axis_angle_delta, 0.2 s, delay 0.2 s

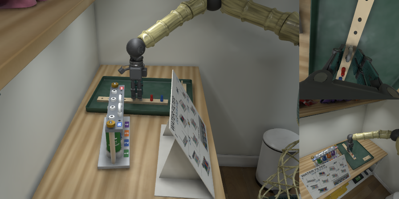R 845 -310 854, 0 0 -100, -12 -99 0, 32. Base. Camera 815 1047 1557, -2 -88 -48, -100 2 0

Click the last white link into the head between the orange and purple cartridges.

position: -0.1 0.0 -0.5; rotation: 0.39 -0.89 -0.22 0.2
base: 0.0 0.0 0.0
